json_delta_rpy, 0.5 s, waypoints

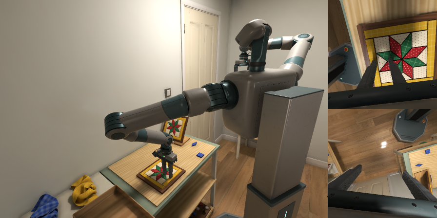R 489 -409 532, 0 0 -100, 0 100 0, 128. L 296 379 41, 0 0 -100, 91 42 0, 37. Base. Camera -470 687 763, 88 -36 -32, -39 -92 -6

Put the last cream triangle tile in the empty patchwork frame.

{"right": {"position": {"x": -0.1, "y": 0.0, "z": 0.1}, "rotation": {"roll": 0.0, "pitch": -0.1, "yaw": 0.0}}, "left": {"position": {"x": -36.2, "y": 46.3, "z": 59.1}, "grip": 0.90}, "base": {"forward": 0.1, "left": 0.1, "turn_left": 0.0}}
